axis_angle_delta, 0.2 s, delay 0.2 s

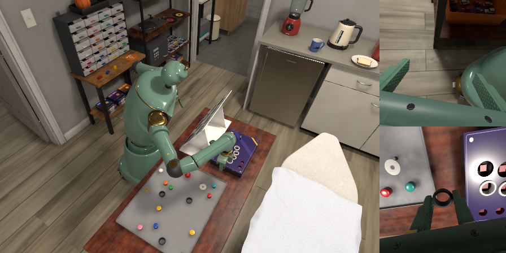R 552 -395 825, 0 -1 -100, 37 93 -1, 33. L 209 352 558, 49 -42 -77, -65 -76 0, 110. Base. Camera 403 -1207 1930, -4 71 -71, 100 8 3

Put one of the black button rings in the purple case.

right position: 2.7 8.7 -1.0; rotation: 0.51 -0.05 -0.86 0.7; gripper: 2.3
left position: 0.0 0.0 0.0
base: 0.0 0.0 0.0
